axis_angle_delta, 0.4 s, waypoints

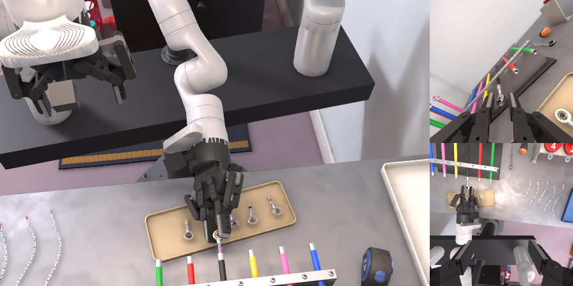R 421 -185 1155, 0 0 -100, 0 -100 0, 85. L 518 -30 897, 98 -13 -14, -19 -64 -74, 25. Camera 835 -104 1609, -56 13 -82, 23 97 -1

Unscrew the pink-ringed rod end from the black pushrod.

right position: 0.0 0.0 0.0
left position: 0.0 0.1 0.0; rotation: 0.98 -0.14 -0.14 22.4; gripper: 0.9
